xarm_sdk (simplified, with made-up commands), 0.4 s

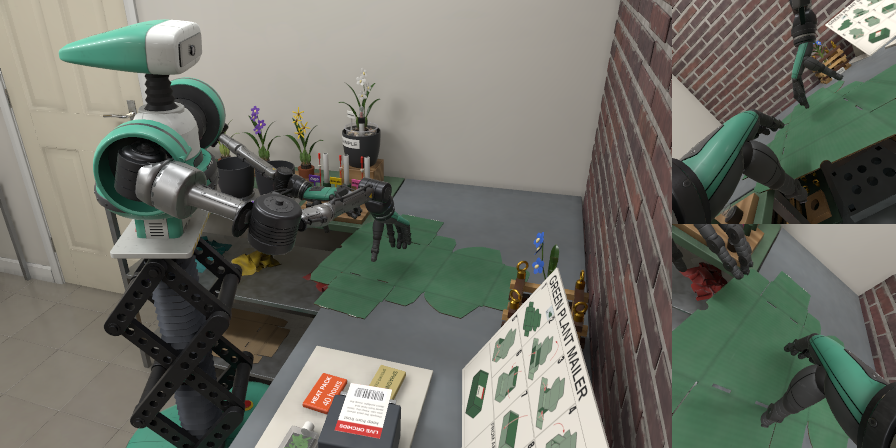R 537 9 920, -7 -11 -99, 56 82 -13, 96, tips 15 -13 123, 21 104 125, 4 106 125, -13 107 122, -28 101 104. L 423 194 918, 52 -26 -82, -74 35 -58, 96, tips 15 12 123, 21 -103 125, 4 -106 125, -13 -107 122, -27 -102 104. Base. Camera 410 -1271 1650, 0 89 -45, 100 -2 -4
right.set_servo_cartesian([537.2, 8.7, 919.9, -172.5, 0.2, 145.5])
right.set_gripper_position(850)
right.move_thumb(14.8, -12.5, 122.9)
right.move_index(20.9, 104.4, 124.7)
right.move_middle(4.0, 106.5, 124.9)
right.move_ring(-12.9, 106.8, 121.7)
right.move_little(-27.6, 101.2, 103.9)
left.set_servo_cartesian([423.5, 193.9, 917.6, -144.9, -0.5, -115.7])
left.set_gripper_position(850)
left.move_thumb(15.1, 12.0, 123.1)
left.move_index(21.0, -102.7, 125.2)
left.move_middle(4.3, -106.5, 125.3)
left.move_ring(-12.8, -106.9, 121.8)
left.move_little(-27.2, -101.6, 103.7)
base.move(0.0, 0.0, 0.0)

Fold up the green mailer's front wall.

right.set_servo_cartesian([532.7, 3.1, 887.1, -172.5, 0.2, 145.5])
right.move_index(20.9, 105.4, 124.7)
right.move_ring(-12.8, 106.5, 121.6)
right.move_little(-27.7, 104.1, 102.2)
left.set_servo_cartesian([423.3, 190.7, 907.8, -142.3, -0.6, -115.7])
left.set_gripper_position(720)
left.move_thumb(15.1, 0.4, 124.3)
left.move_index(21.0, -92.5, 125.6)
left.move_middle(4.3, -93.8, 125.3)
left.move_ring(-12.8, -95.1, 121.8)
left.move_little(-27.3, -89.2, 109.4)
base.move(-0.1, -0.1, 0.0)
